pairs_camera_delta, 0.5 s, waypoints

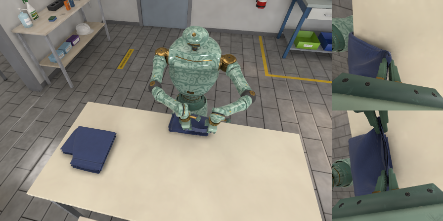R 158 112 1280, 33 55 76, -12 83 -55, 8. L 274 129 1263, -8 53 85, -19 83 -53, 8. Base. Camera 1106, -3 -66 -75

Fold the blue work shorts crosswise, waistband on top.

R: position x=-3 y=+30 z=+3 rotation rx=+2.5 ry=-0.2 rz=-1.0 | L: position x=-3 y=+29 z=+4 rotation rx=+2.4 ry=+0.2 rz=-0.3 grip=-1
